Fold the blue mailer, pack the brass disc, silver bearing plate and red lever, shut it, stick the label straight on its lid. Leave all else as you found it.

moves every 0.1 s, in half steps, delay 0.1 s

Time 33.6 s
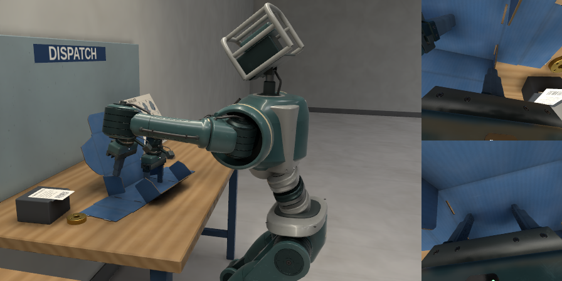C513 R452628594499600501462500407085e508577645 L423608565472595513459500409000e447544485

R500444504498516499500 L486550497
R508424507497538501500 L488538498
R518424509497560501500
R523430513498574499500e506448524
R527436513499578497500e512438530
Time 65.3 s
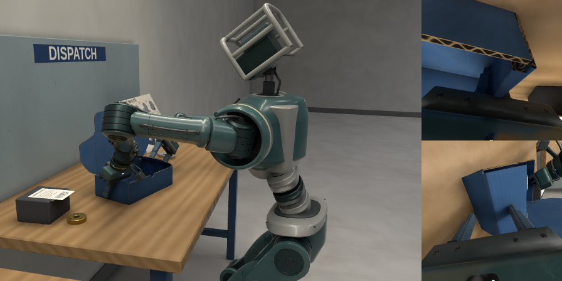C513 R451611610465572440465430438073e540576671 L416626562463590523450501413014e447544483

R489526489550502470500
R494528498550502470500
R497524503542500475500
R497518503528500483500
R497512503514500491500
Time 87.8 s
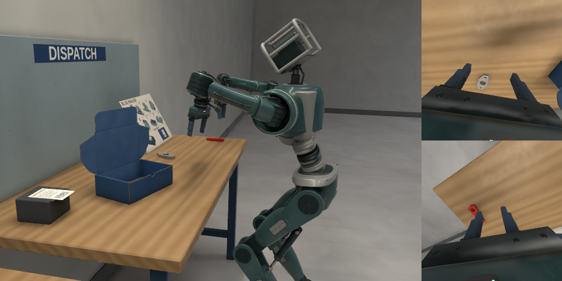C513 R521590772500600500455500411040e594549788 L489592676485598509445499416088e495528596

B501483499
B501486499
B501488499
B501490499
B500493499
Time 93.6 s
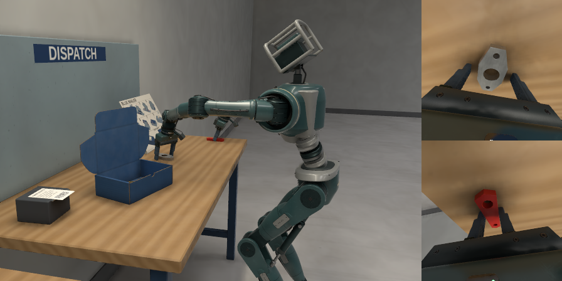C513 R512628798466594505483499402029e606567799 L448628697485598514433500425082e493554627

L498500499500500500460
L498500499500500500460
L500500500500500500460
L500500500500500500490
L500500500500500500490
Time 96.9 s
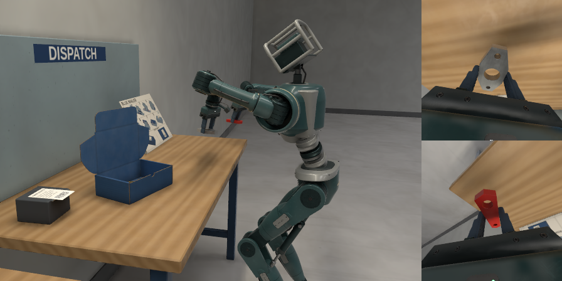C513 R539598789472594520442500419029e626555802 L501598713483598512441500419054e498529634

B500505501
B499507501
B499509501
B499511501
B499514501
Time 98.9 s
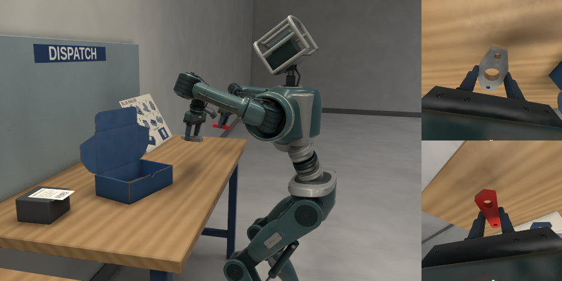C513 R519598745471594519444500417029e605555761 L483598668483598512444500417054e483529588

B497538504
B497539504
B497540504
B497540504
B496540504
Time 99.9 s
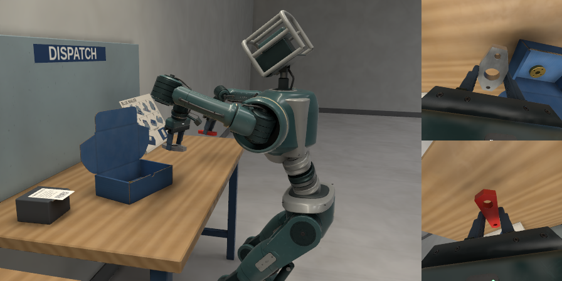C513 R499598699470594518447500415029e584555716 L466598621482598511447500415054e468529539

B497538504
B496538504
B496538504
B497536504
B498535504
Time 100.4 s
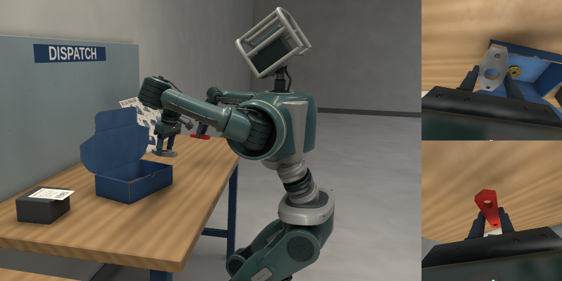C513 R492598680470594518448500414029e577555700 L459598601482598511448500415054e464529522

B497534504
B497533504
B497531503
B498529503
B498528503
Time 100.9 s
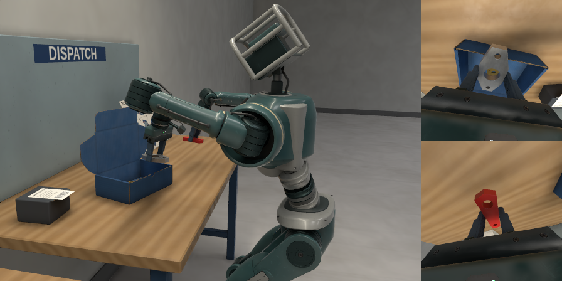C513 R484598660470594517450500414029e568555680 L453598581482598511449500414054e458529500

B498527503
B498525503
B498523503
B498521502
B498518502
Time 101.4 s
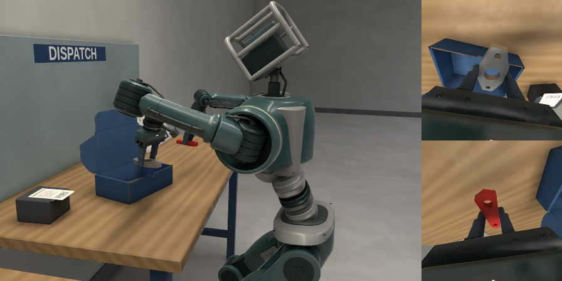C513 R479598646470594517451500413029e563555667 L448598566482598511450500413054e454529486

B499516502
B499515502
B499513501
B499510501
B499508501
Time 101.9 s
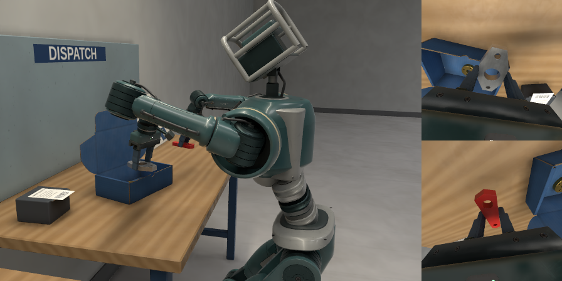C513 R476598638470594517451500413029e560555661 L446598558482598510451500413054e453529479

B500506501
B500503500
hold
hold
hold
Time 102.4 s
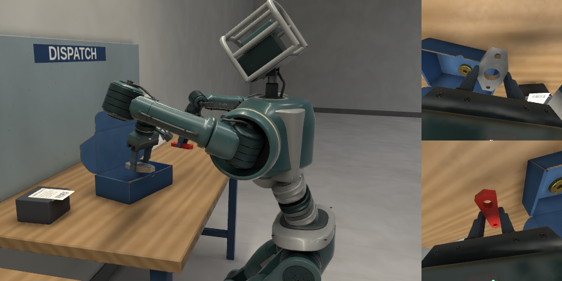C513 R475598635470594517451500413029e560555658 L445598555482598510451500413054e452529476

hold
L487502512
L472504528
L454508546
L443512559
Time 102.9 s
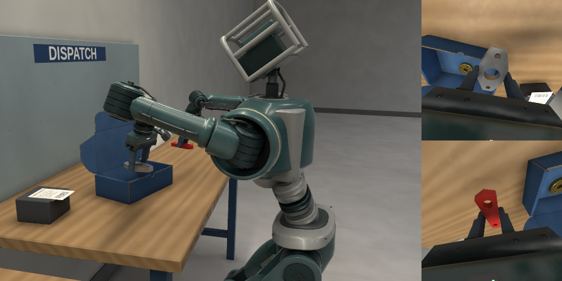C513 R475598635470594517451500413029e560555658 L441598560482598510451500413054e452532482

L443520557
L451530548
L469550531
L484566513
L494578504
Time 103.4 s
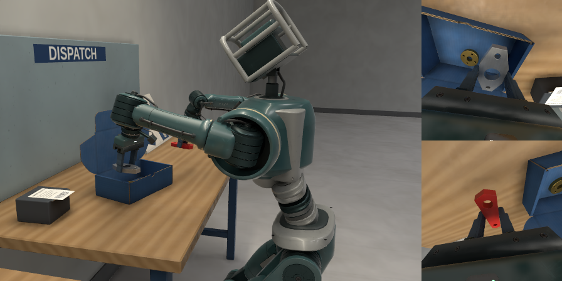C513 R475598635470594517451500413029e560555658 L429608572482598510451500413054e452541494

L498578499
L501568498
L500550500
L502532501
L502518501500500500512
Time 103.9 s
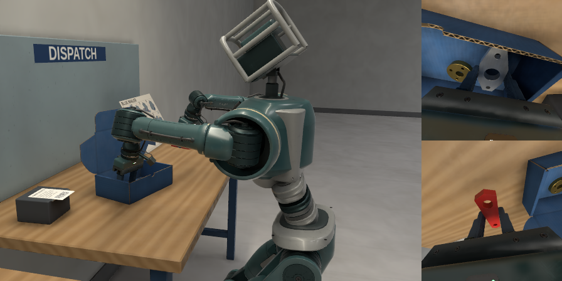C513 R475598635470594517451500413029e560555658 L428625572482598510451500413054e451549496

L500508500
hold
hold
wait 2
L501484498
L501462498e501474498
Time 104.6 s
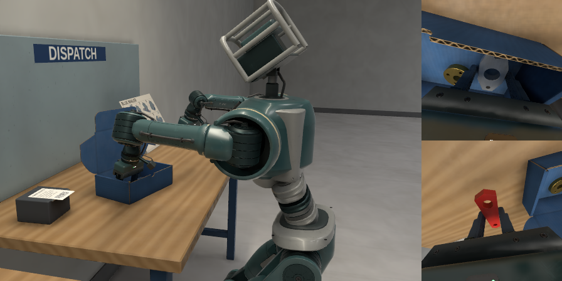C513 R475598635470594517451500413029e560555658 L429627572482598510451500413066e451550496

R495500492 L500438500e503458493
R485500479 L500424500500500500497
R465502456 L498418495503496497500
R448504435 L493420484506488496500
R436504421 L483426461514470491500
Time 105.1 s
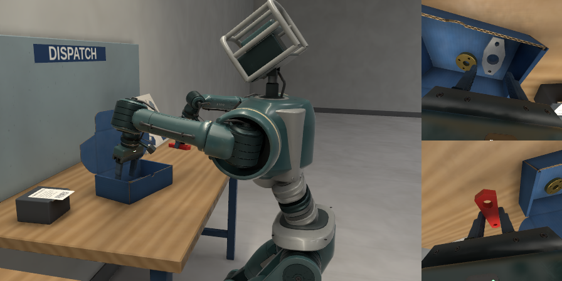C513 R470598628470594517451500413029e548556657 L428609571482598512453502412063e452539491

R433504418 L475434439520454486500
R434504416500500500500 L470438428525444484500
R435504419 L469442426528440483500
R438508427 L468442423531440482500
R446518436 L468442423529440481500
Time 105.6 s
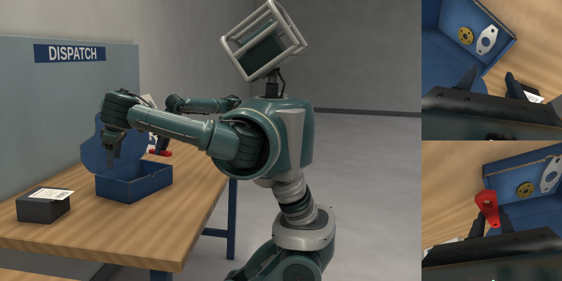C513 R454599608470594517451500413029e527556648 L422592556486596524494523403063e451535471

R460542459 L469444430525444484500e520488416
R474562484 L476454441522452487500
R486578497 L485470462514468491500
R494584500500500500500 L492486482506486496500
R499578502 L496496494503496499500
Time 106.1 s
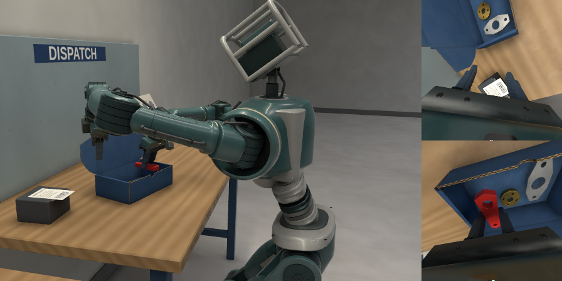C513 R444613599470594517451500413029e516562640 L415579539484591538542541419063e455533450

R502560501
R502538501
R500522500500500500510
R500508500
hold
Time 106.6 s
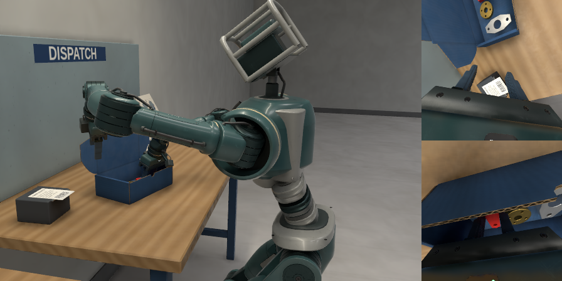C513 R444627599470594517451500413030e516569639 L414579538484591539543542420063e455533449

hold
hold
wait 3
R501500503
hold
hold
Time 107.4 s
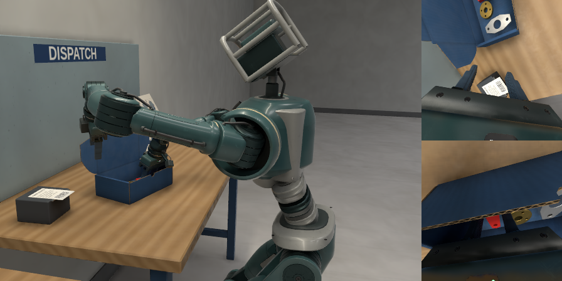C513 R444627599470594517451500413039e517569639 L414579538484591539543542420063e455533449

R500482500 L481496510505492498500
R500460500 L458490520510482495500
R500434500 L435484535517470494500
R502418501498502499504 L417478547524462494500
R503412503492506499500 L409478552526460495500
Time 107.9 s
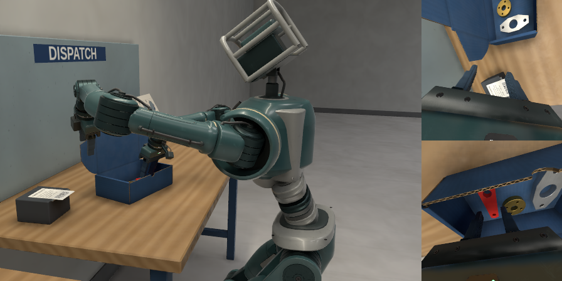C513 R444614599470594517450500413041e516563640 L401576545479586546560549436063e452534457

R509418510484514496500 L411482553527462496500
R518424520471530493500 L423498556528474505500e489516551
R527428525454546491500 L438514555525488514500
R531430529447552488500e545486533 L460518542518496514500e497516518
R533432532445554487500 L479514526513500511500e495520507
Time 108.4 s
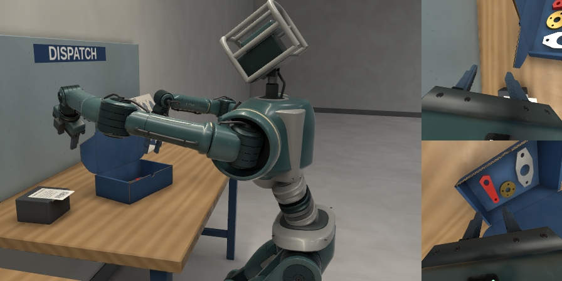C513 R449595604478597497429482432043e521558645 L383576559467574558569561461063e450538469

R533432532444554489500 L491506512
R533432532444554489500
R533432532445554487500 L500498500501500503500
R531432531447554488500
R520434531446550490500
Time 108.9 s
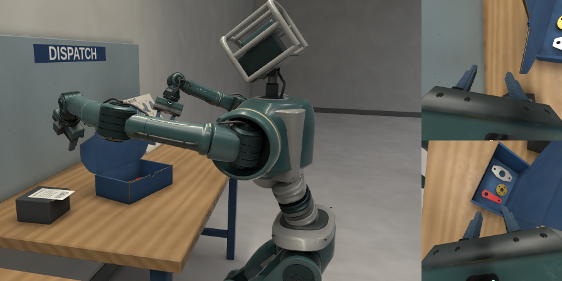C513 R458574613476587456404472497043e539557654 L381577561464570561566566463063e449541469

R504436529446546490500
R468442528451536489500
R432446525456528491500
R411448523457524494500
R410452523459522495500e432484471
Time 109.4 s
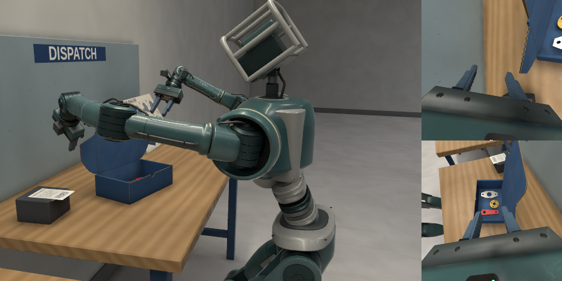C513 R447558621464563431408489539043e535556652 L381577561464570561566566463063e449541469

R424460518467518496500
R446472511477514498500
R472486506487508499500 L500502500
R490496503
hold
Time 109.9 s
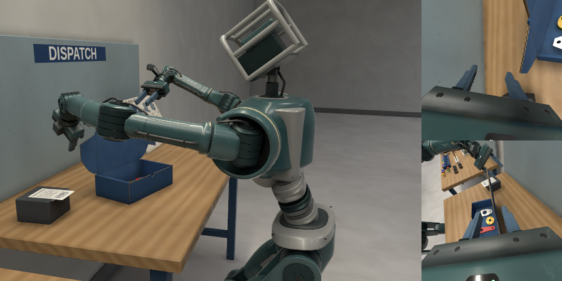C513 R435551624458550424413501549043e525553647 L381577561464570561566566463063e449541469

hold
R493508491
R485518479500500500480
R477526465
R474530458
R477526461
